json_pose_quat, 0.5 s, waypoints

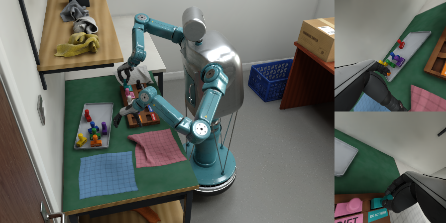R 506 -196 889, -1 -1 -100, 76 -65 0, 13, tips 15 31 124, 22 57 125, 4 61 126. L 548 265 917, 0 0 -100, -94 33 1, 96, tips 15 12 123, 21 -106 124, 4 -106 125. Base. Camera 660 1445 1901, -20 -77 -61, -97 25 1
{"right": {"position": [0.506, -0.196, 0.889], "rotation": [0.003, 0.908, 0.418, -0.005], "gripper": 0.013, "thumb": [0.015, 0.031, 0.124], "index": [0.022, 0.057, 0.125], "middle": [0.004, 0.061, 0.126]}, "left": {"position": [0.548, 0.265, 0.917], "rotation": [0.001, 0.578, -0.816, -0.003], "gripper": 0.096, "thumb": [0.015, 0.012, 0.123], "index": [0.021, -0.106, 0.124], "middle": [0.004, -0.106, 0.125]}, "base": [0.000, 0.000, 0.000]}

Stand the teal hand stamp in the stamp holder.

{"right": {"position": [0.505, -0.196, 0.876], "rotation": [0.005, 0.907, 0.421, -0.008], "gripper": 0.000, "thumb": [0.016, 0.046, 0.120], "index": [0.021, 0.050, 0.122], "middle": [0.004, 0.052, 0.122]}, "left": {"middle": [0.004, -0.107, 0.126]}}
